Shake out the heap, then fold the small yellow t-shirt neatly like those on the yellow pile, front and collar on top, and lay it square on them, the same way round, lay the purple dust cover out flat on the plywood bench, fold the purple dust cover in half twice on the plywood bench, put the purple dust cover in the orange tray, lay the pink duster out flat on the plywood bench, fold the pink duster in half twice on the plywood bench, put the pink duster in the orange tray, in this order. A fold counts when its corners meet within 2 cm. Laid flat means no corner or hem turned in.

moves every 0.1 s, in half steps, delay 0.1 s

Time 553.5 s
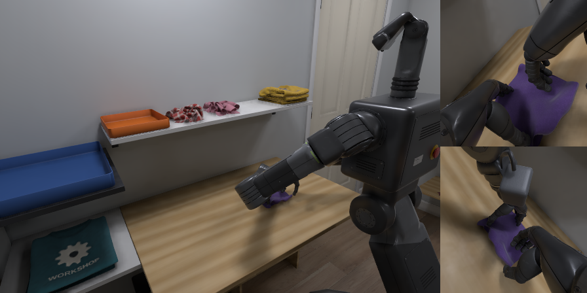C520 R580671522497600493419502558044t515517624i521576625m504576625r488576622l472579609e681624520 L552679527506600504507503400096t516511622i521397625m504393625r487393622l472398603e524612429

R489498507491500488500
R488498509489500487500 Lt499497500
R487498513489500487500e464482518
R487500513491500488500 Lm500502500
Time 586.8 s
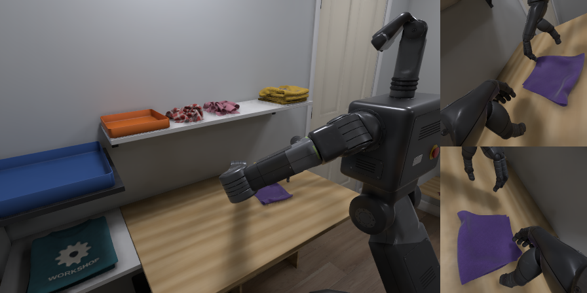C520 R573667547508599491409511540078t515500624i521593625m504593625r487594622l473593608e670613531 L525663518502599516483516403060t515491624i521416625m504415625r488416622l472413609e511596413

R479498485504532505500e477514484 L492492429510496499500
R478498482502532504500 L496494437508496498500
R480498483503532502500 L497496447508496498500
R480498483505532503500 L500498458508496498500
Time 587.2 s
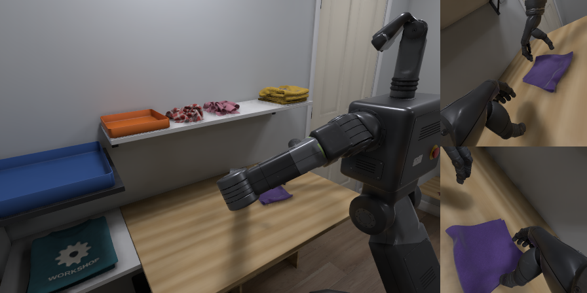C520 R568668544504600492421507560078t515500624i521593625m504593625r487594622l473593608e666616527 L522661503502597523486523404060t515491624i521416625m504415625r488416622l472413609e510591398

R479500485506532501500 L501498468508496498500
R480502483506532501500 L504498474508496498500
R478500482504532500500 L504498479507496500500
R480504483505532499500 L504498482507498500500
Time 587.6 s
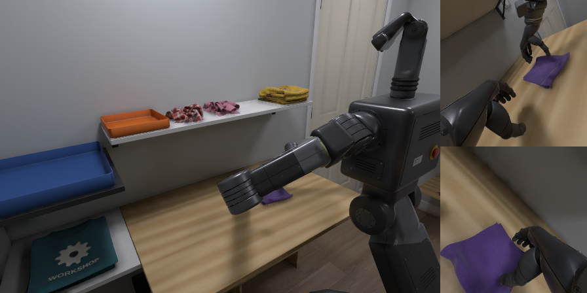C520 R563668541501600496437504577078t515500624i521593625m504593625r487594622l473593608e659620521 L522661496503596529490529405060t515491624i521416625m504415625r488416622l472413609e511588390

R481506486505532499500 L504498482507496500500
R483510485505532499500 L502498478507496500500
R486518489504528500500 L502500478504496500500
R491530492503520502500e471498482 L500498481
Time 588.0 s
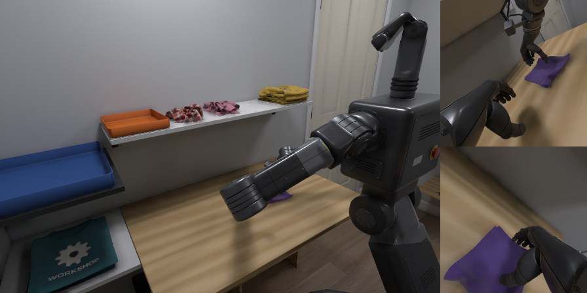C520 R559669538501600499456502590078t515500624i521593625m504593625r487594622l473593608e650621515 L522661492503594534492534406060t515491624i521416625m504415625r488416622l472413609e513589385

R498530496502512501500e484494495 L503498488
R502514501
L503498499
R503498499500500500500
